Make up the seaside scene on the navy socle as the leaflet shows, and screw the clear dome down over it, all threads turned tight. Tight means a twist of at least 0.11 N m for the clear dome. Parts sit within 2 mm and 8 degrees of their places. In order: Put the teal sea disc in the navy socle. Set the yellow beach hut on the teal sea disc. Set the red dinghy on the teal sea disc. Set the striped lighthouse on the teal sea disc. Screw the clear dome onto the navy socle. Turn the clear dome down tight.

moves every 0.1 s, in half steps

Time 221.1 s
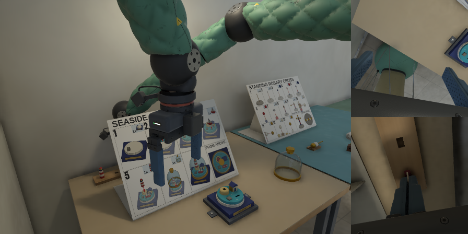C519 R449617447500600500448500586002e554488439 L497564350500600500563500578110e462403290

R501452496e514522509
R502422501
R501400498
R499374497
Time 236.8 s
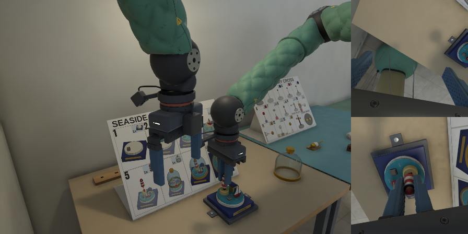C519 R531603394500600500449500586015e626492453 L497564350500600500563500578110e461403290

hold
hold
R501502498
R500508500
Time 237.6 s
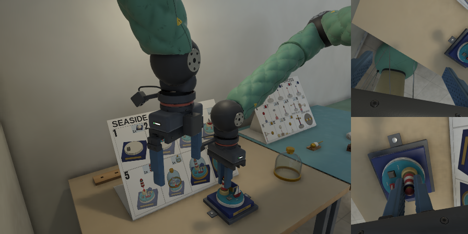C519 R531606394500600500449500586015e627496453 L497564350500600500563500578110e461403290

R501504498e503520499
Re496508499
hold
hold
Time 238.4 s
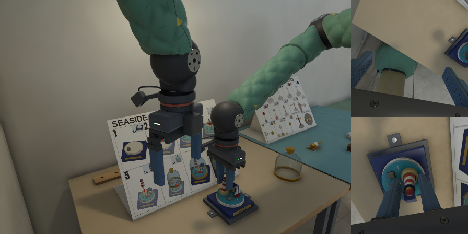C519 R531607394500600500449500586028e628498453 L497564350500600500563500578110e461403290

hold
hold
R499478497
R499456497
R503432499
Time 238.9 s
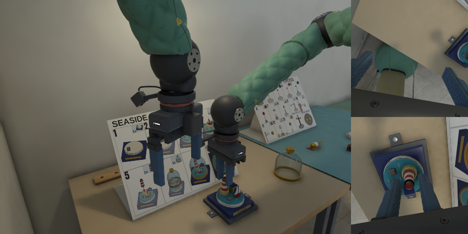C519 R531601394500600500449500586028e629496453 L497564350500600500563500578110e461403290

R510416501500494500518e533464496 Le487514506
R537418517500478500500e567466489
R567436533500462500500e606476479
R597466550500446500500e641494465
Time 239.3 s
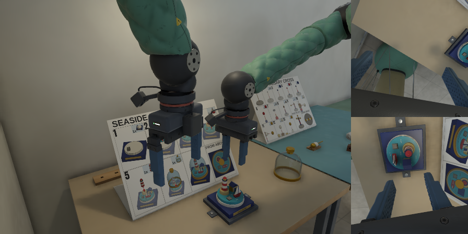C519 R541587399499600500433500574046e645490450 L497564350500600500563500578110e462403291

R610490561501436498500
R614504562501434498500
R616504563501434498500
R614504562500432500500
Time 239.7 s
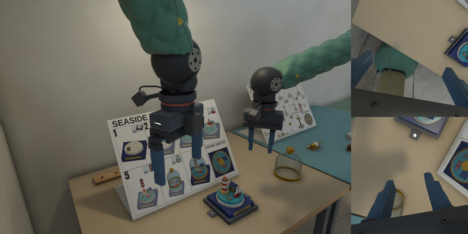C519 R565587413500600500407500536046e679494437 L498564350500600500563500578110e461403290

R610504561502432501500
R610504561503434499500
R603504556503440499500
R587502549501448498500e579520428
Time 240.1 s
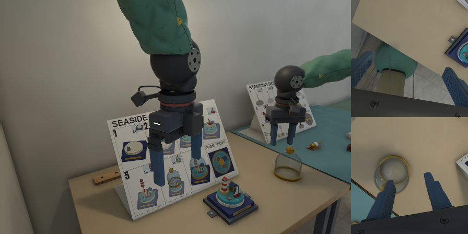C519 R587589425499600500400499491046e706500417 L497564350500600500563500578110e461403290

R571502539501458498500e558522441
R548500527501470498500e531512466
R533500515501480498500
R516498508
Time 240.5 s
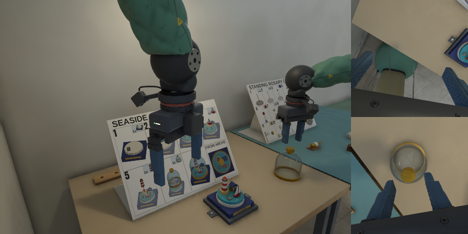C519 R597589431500600500404500471046e716503406 L497564350500600500563500578110e460404290

hold
hold
hold
R501508498500502500500
R501522498500504500500
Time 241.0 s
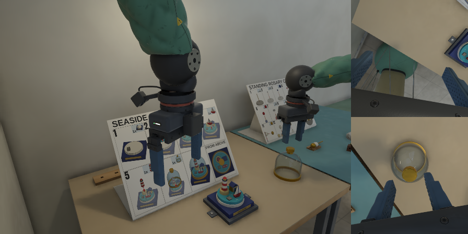C519 R597590431500600500404500472046e717503406 L497564350500600500563500578110e461403290

R501534498500506500500
R501536498502506501500
R501530498
R501518498
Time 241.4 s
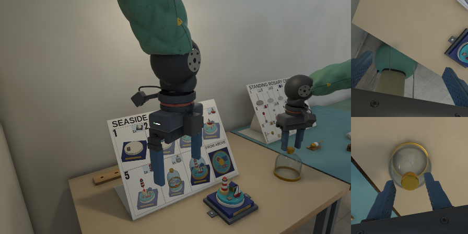C519 R597598431500600501403500475046e714502408 L497564350500600500563500578110e461403290

R499508496
R499502496e487490514
Re489488513
hold
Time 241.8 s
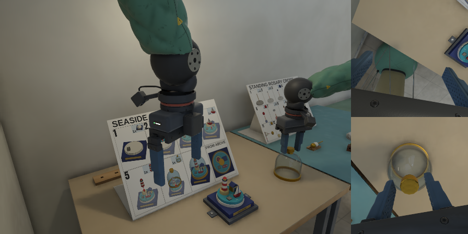C519 R597599431500600501403500475046e714500410 L497564350500600500563500578110e461403290

hold
R501496498500500500460
R501498498500500500460
R501498498500500500460
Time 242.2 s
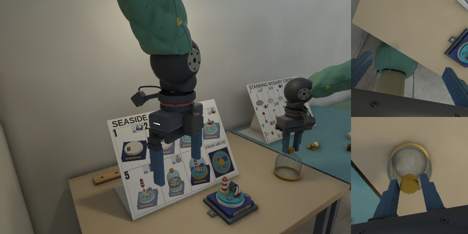C519 R597599431500600501403500475027e713500410 L497564350500600500563500578110e461403290

R501498496500500500473
hold
hold
R499476496
R494454492500494500500
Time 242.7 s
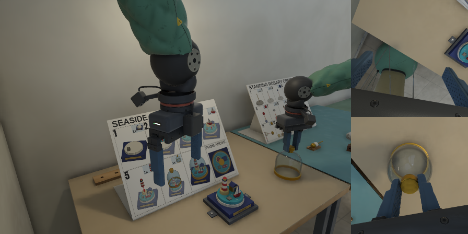C519 R597597431500600500403500475027e714500409 L497564350500600500563500578110e461403290

R470436477500476500500
R440428459500456500500
R412428443500436500500
R398434434500426500500
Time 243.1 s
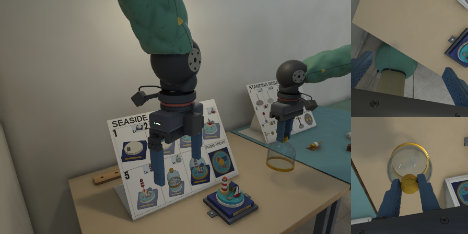C519 R586584424500600501415500448027e708498416 L497564350500600500563500578110e460404290

R393436430500420500500
R393436430500418500500
R394436426500418500500e369472587
R392436426500418500500e356462582 Le496506511
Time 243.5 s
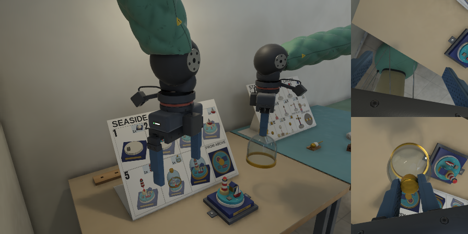C519 R560570408500600501465501406027e684494434 L497564350500600500563500578110e461403291

R393436428500420500500e353456573
R393440428500420500500e344454563
R402462435500428500500
R419494445500440500500
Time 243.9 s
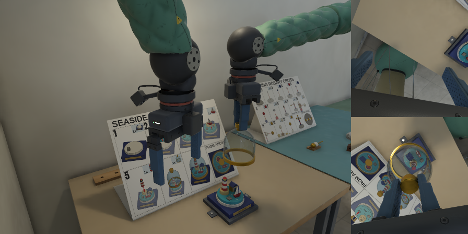C519 R539561395500600501519501402027e653484448 L497564350500600500563500578110e461402291

R456536468498464499500
R486560487
R503572497499498502500e484528503
R505570497e484526503
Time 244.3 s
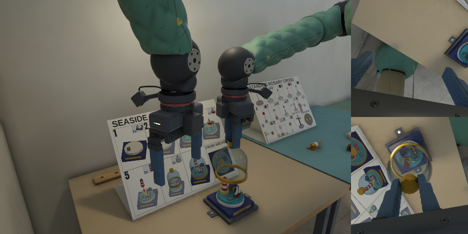C519 R535574393500600500530500405027e642487451 L497564350500600500563500578110e462403291

R501552498e482522502
R497534497e486512504
R497518495
hold
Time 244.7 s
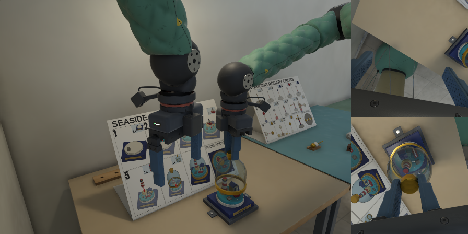C519 R535581392500600500530500405027e639490451 L497564350500600500563500578110e461403290

R503496499
hold
hold
hold
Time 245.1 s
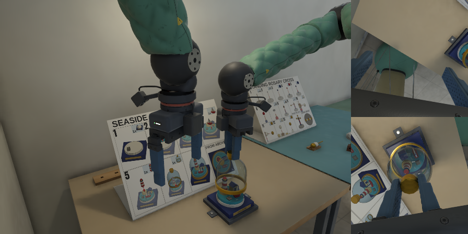C519 R535581393500600500530500405027e640490451 L497564350500600500563500578110e462403290

R499506496
R499518496
R501524496
R501524496
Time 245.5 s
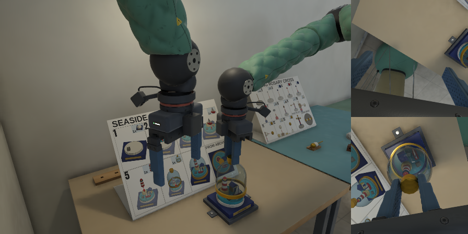C519 R535585393500600500530500405027e639492451 L497564350500600500563500578110e461403290

R501518496
R501516496
R501514496
R501514496
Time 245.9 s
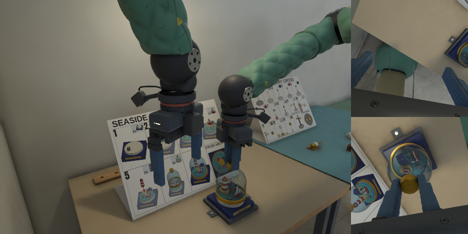C519 R535589393500600500530500405027e638494451 L497564350500600500563500578110e462403290

R499512497
R499510497
hold
R501500496
hold
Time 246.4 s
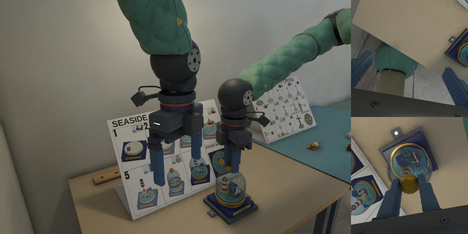C519 R535591393500600500530500405027e638495452 L497564350500600500563500578110e461403290

hold
R501500496500526500500
R501500496500552500500e494502500
R501500496500578500500
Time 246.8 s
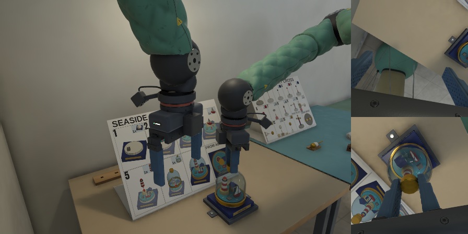C519 R535591393500600500512500401027e638495452 L497564350500600500563500578110e461403290

R501502496500596500500
R501502496500608500500
R501502496500610500500e503518499
R501502498500612500500
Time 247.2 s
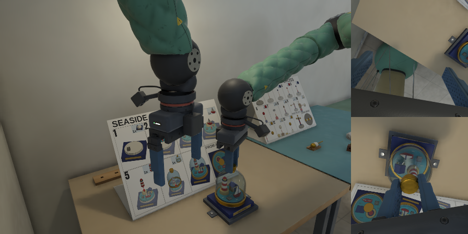C519 R535591393500600500435500424027e639498451 L497564350500600500563500578110e461403290

R501502498500612500500e498510499
R501502498500614500500
R499502497500614500500
R501502498502614501500
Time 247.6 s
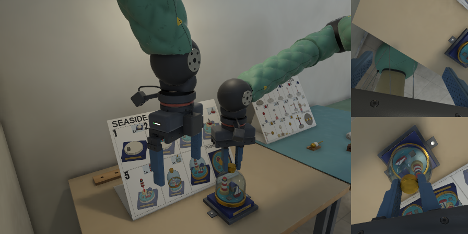C519 R535591393500600500400500496027e640501451 L497564350500600500563500578110e461403290

R501502498502610501500e504514499
R501502498499612502500
R501502498499614502500e503512497
R501502498502612501500
